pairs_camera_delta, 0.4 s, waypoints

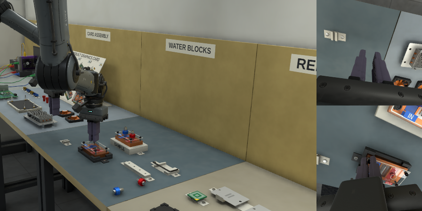R -241 120 1334, -4 97 24, 94 12 -33, 7. L -425 25 1461, -3 97 24, -61 -21 77, 18. Base. Camera 505, 3 -97 -25

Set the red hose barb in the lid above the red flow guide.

R: position x=+1 y=+0 z=+0 rotation rx=-1.7 ry=+45.3 rz=+11.6 grip=-6 | L: position x=+1 y=+0 z=+0 | base forward=+0 left=+0 turn_left=+0.0
